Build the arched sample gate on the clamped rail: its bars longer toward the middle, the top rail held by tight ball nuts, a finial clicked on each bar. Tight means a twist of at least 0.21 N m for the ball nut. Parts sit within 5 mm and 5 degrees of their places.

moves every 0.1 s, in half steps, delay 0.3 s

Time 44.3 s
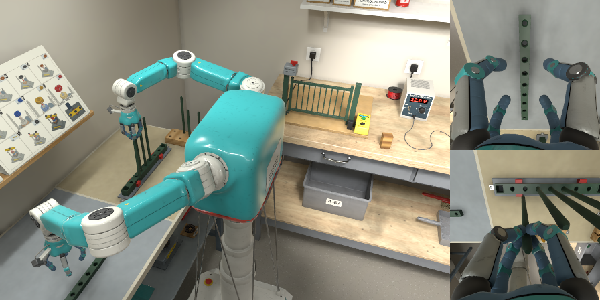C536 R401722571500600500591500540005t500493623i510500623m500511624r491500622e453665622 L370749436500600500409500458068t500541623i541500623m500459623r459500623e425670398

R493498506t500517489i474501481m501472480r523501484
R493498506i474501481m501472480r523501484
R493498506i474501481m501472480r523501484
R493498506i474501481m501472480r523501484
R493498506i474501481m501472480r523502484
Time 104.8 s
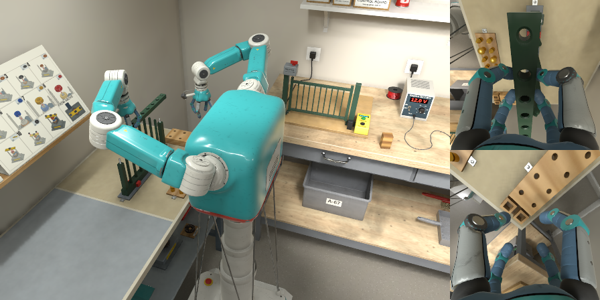C536 R469737643500600500536500593055t500466623i534500623m500534623r465500623e535663664 L398708567505600508409508460033t500523622i524500622m500476622r477500622e404660491

L495524502
L500528500
L503530499
L503528499
L501526498
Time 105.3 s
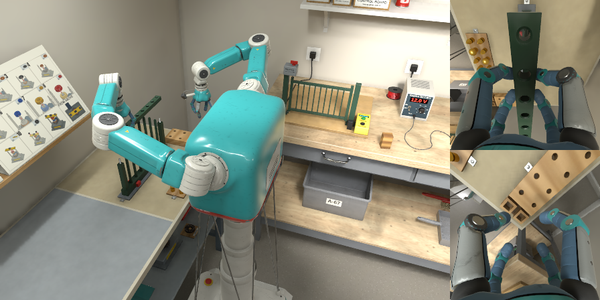C536 R469737643500600500536500593055t500466623i534500623m500534623r465500623e535663664 L392713569504600508409507460033t500523622i523500622m500476622r477500622e405663494

L503528499
L502528501
L502528501
L501528498
L503528499
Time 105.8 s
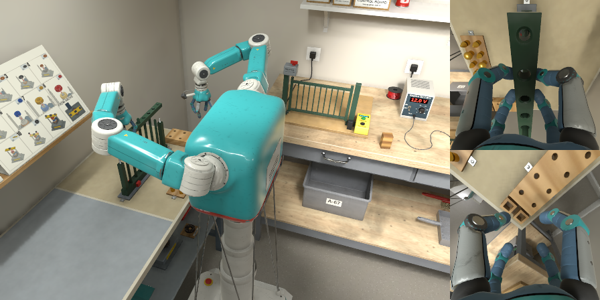C536 R469737643500600500536500593055t500466623i534500623m500534623r465500623e535663664 L393722569504600508409507460033t500523622i523500622m500476622r477500622e403668494

L503528499
L502528501
L500526500
L501524498
L503514499
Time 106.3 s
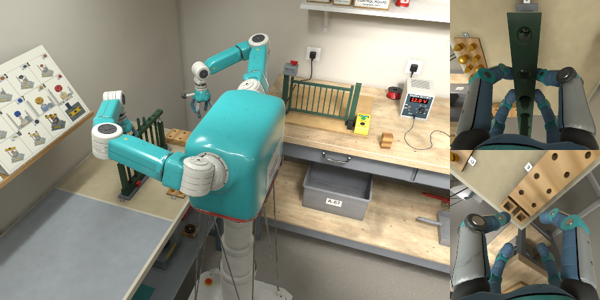C536 R469737643500600500536500593055t500466623i534500623m500534623r465500623e535663664 L393730569504600508409507460033t500523622i523500622m500476622r477500622e403672494

hold
hold
hold
L501494498
L501496498
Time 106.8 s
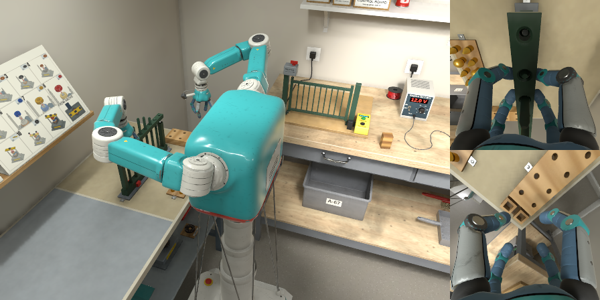C536 R469737643500600500536500593055t500466623i534500623m500534623r465500623e535663664 L393735569504600508409507460033t500523622i523500622m500476622r477500622e402676494

L500502500t500478489m500534477r534500477
L502506501
L503508499
L503508499
L501508498
L500506500
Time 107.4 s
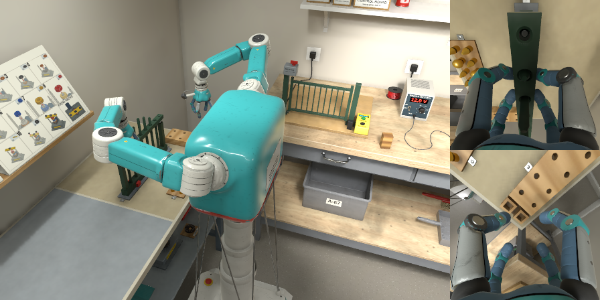C536 R469737643500600500536500593055t500466623i534500623m500534623r465500623e535663664 L393736569504600508409507460033t500523622i523500622m500476622r477500622e402676494

L502506501
L503508499
L503508499
L503504499
hold
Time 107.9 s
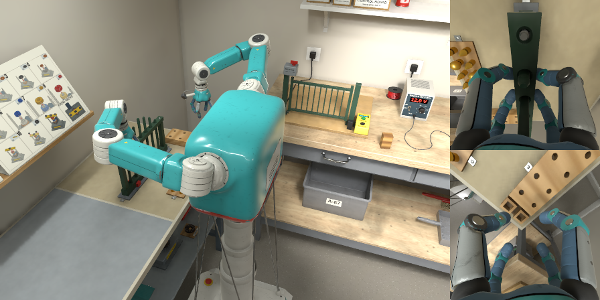C536 R469737643500600500536500593055t500466623i534500623m500534623r465500623e535663664 L393740569504600508409507460033t500523622i523500622m500476622r477500622e402678494

L500496500
L500496500
hold
hold
hold
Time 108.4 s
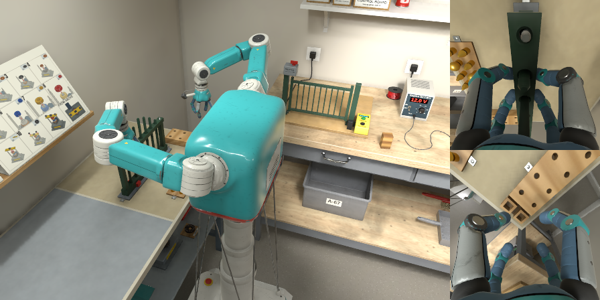C536 R469737643500600500536500593055t500466623i534500623m500534623r465500623e535663664 L392740569504600508409507460033t500523622i523500622m500476622r477500622e402678494

hold
Lt500481491i472500485m500530481r530500481
Lt500492497i487500495m500514494r514500494
L501494498t500501500i500500501m500499500r499500500
L501490498t500502500i502500500m500498500r498500500
L503468499t500502500i502500500m500497500r497500500
L503442499500500500500t500503500i503500500m500497500r497500500
L503420499t500508500i507500500m500493500r492500500
L505412498i507500500m500493500
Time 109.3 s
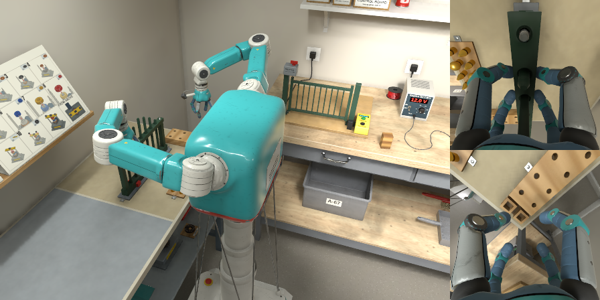C536 R469737643500600500536500593055t500466623i534500623m500534623r465500623e535663664 L393738569504600509409508460039t500526622i527500623m500473623r474500623e402677494

L521428495
L541456492
L568488489497500501500
L590510488497500503500
L594534488497500503500
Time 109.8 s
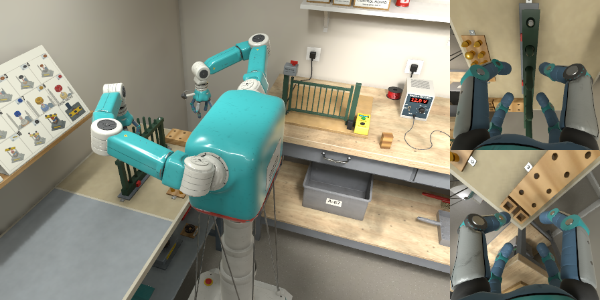C536 R469737643500600500536500593055t500466623i534500623m500534623r465500623e535663664 L396720568504600508409507460054t500534622i533500623m500466623r466500623e403668493

L590552488495500502500t500501500
L582568492
L575576494497500501500
L572580495497500503500
L570580494495500502500
